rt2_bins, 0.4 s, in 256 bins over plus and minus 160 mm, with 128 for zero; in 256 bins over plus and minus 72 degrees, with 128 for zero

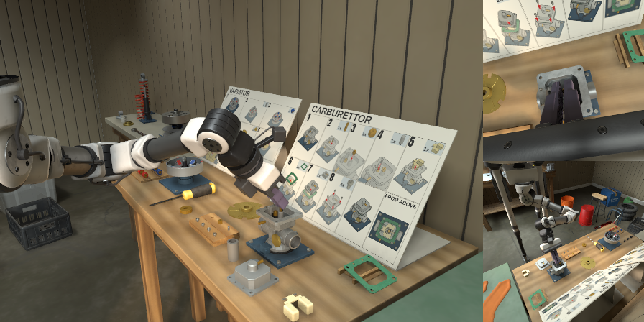R 740 -1 119, 62 7 -78, 11 -99 -1, 5. Base. Camera 341 -644 462, 41 85 -32, 90 -44 -3

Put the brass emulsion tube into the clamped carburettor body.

0 128 128 123 128 128 128 221 128 128 128
